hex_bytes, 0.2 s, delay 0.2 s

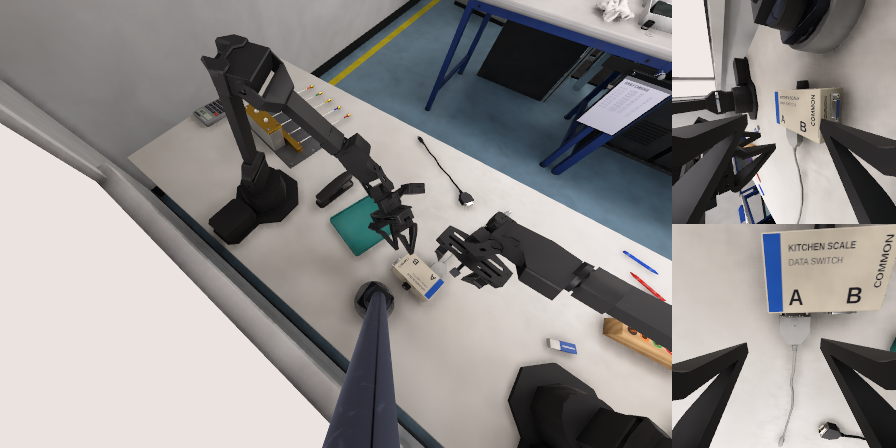R 295 556 140, 6 100 0, -68 3 73, 66. L 170 539 186, 44 52 -73, -25 85 45, 66. Camera 646, 0 91 42, 100 0 0

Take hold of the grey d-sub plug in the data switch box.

81483D85E7EA819807000800800800800800800000
